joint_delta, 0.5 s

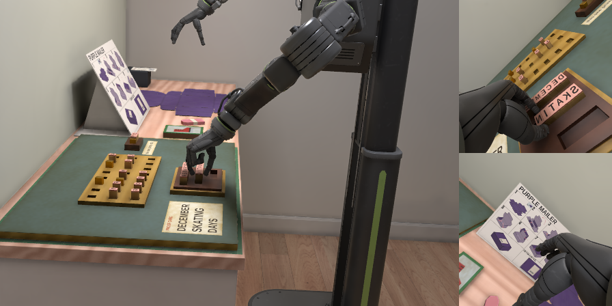R joints -15 133 -7 121 78 -21 59, 475 -352 1100, 0 0 -100, 100 0 0, 81, tips 13 -10 103, 18 89 104, 3 90 105, -11 90 102, -24 88 86. L joints 71 71 -119 124 9 -50 94, 400 274 857, 0 0 -100, -100 0 0, 12, tips 13 -23 104, 13 -56 106, 5 -37 57, -8 -34 51, -18 -33 46. Torso joints 798. Base. Camera 359 1654 1343, -2 -95 -30, -100 0 6

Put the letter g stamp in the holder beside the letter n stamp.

R499500501499500500500500 L567540520452630561385504t500503500i500498499m500501505r500500504l501500504 B500500500
